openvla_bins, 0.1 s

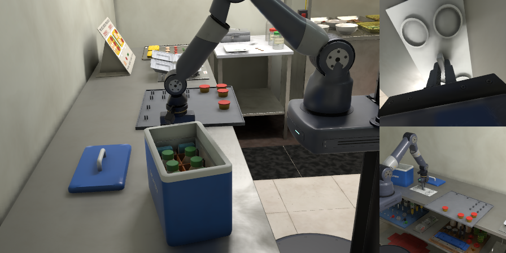R -36 67 1381, 3 92 39, -100 5 -3, 11. Base. Camera 629, -4 -92 -39

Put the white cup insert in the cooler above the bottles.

128 123 126 128 128 128 0 128 128 128
